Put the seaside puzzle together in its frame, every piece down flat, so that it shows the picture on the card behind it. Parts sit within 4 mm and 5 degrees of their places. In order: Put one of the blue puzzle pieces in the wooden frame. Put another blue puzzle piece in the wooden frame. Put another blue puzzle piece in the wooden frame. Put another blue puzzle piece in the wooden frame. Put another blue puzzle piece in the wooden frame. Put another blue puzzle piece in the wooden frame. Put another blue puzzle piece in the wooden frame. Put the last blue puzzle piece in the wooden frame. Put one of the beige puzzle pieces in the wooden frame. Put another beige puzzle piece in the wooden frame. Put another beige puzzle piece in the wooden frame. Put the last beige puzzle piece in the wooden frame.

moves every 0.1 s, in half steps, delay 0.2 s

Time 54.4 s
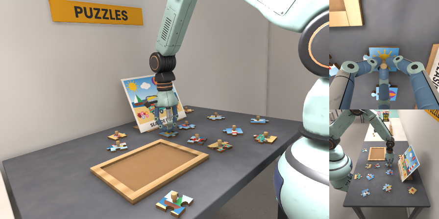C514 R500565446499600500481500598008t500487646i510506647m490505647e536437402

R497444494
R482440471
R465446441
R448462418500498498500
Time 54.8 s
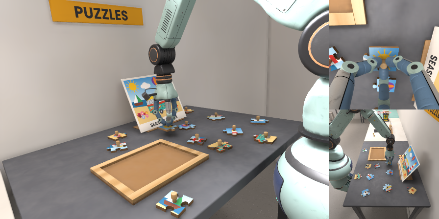C514 R499557446499600500481500598008t500487646i510505647m490505647e539432399

R442482407
R439492401500498500500
R439494399
R439498401498498500500
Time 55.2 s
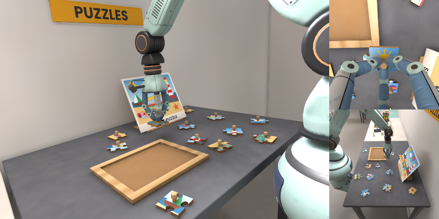C514 R490549429500600500480500598008t500487646i510505647m490505647e538426388

R437502402498498500500
R439506401
R441510401500498500500
R444516406
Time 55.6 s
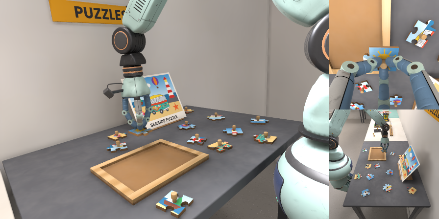C514 R476548407500600500478500598008t500487646i510505647m490505647e533426379

R448524418
R466540445
R483550473
R494542491
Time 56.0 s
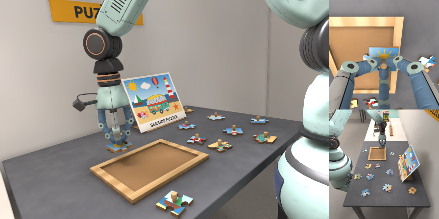C514 R464551387501600501478499597008t500487646i510505647m490505647e525429371

R500528498
hold
R502504502
hold
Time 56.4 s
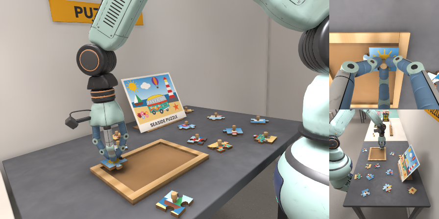C514 R462560383500600500478500597008t500487646i510505647m490505647e520434370

hold
R498500500500498502500
R496500499
R496502499500498500500
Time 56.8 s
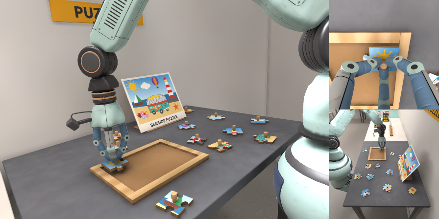C514 R462561383500600500478500597008t500487646i510505647m490505647e520434371

R496504501500498500500
R498506500
R500508500
R500510500
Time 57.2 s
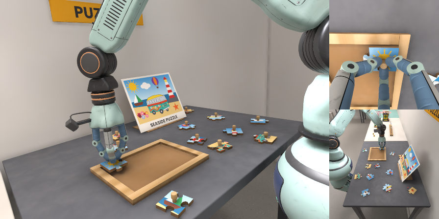C514 R461561383499600500476500597008t500487646i510505647m490505647e519434371

R500510500
R500510500
R500508500
hold
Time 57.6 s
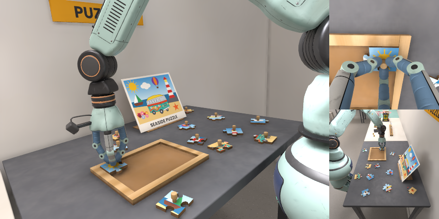C514 R461563383499600500476499597008t500487646i510505647m490505647e518435371

hold
R500502500t500506497i493496496m508495496
R500504500t500502499i497498499m503498499
Rt500499500i501501500m499501500
R500502500t500497500i503502500m497502500
R500498500t500495500i504503500m496503500
R500490500t500487500i512507500m488507500
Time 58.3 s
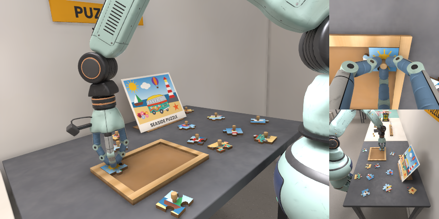C514 R461564383499600500476499597009t500486646i511506647m489506647e518436371

R500474500t500490500i510506500m490506500
R507462503t500494500i507504500m493504500
R528458517500498500500
R552462531498496500500
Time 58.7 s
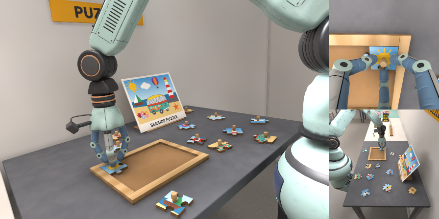C514 R461562383499600500476499597030t500476646i519511647m481511647e519435371

R575474545498492500500
R591484555500490500500
R598490557500488498500
R600492559500486498500
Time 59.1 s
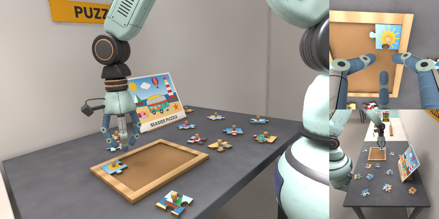C514 R471554390498600500473500596034t500475646i522512647m478512647e528427373

R598494557502484498500
R598496559502484498500
R600496559500482498500
R600496559500480500500
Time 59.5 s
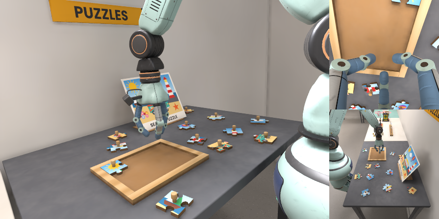C514 R493552402499600500463500593034t500475646i522512647m478512647e540420377

R598496559502480500500
R598498559502480498500
R598500559500480498500
R600500559500480498500
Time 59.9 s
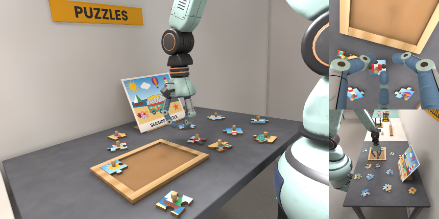C514 R515551415498600500450500587034t500475646i522512647m478512647e550417381

R598500559502482498500
R596502560502482498500
R599504561502482498500
R598506559502482498500
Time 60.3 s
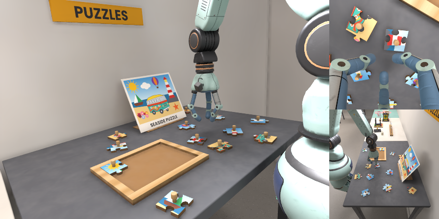C514 R536551428499600499438500578034t500475646i522512647m478512647e558416386

R598506559500482498500
R599506561500484500500
R599506561502486500500
R596508560502488498500
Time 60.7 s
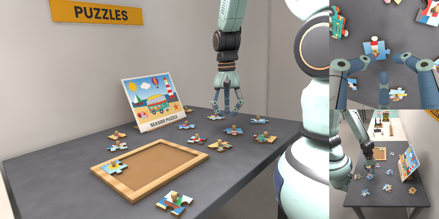C514 R558552441499600499428500569034t500475646i522512647m478512647e566417393

R596508560502492498500
R592510558502494498500
R578514551
R560520538500500498500
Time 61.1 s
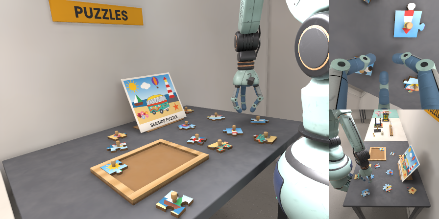C514 R579553454499600500422500563034t500475646i522512647m478512647e575421402

R537522522
R516520509
R505512503
hold
